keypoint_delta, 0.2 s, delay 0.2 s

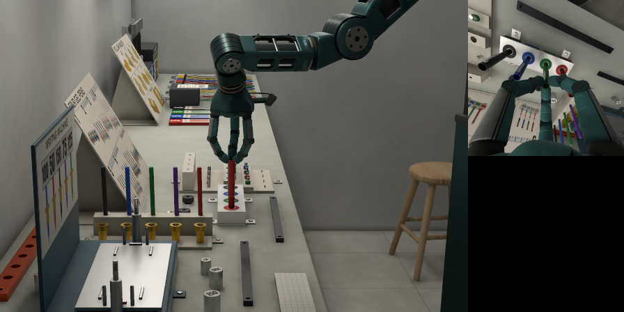R -2 428 1643, -1 100 -1, -15 -1 -99, 9, tips 0 -13 152, 11 7 152, -10 6 152. Base. Camera 564, 0 25 97, 100 -1 0

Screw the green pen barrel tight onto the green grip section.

R500500500506500505496500495t500497500i503502500m498501500 B500500500
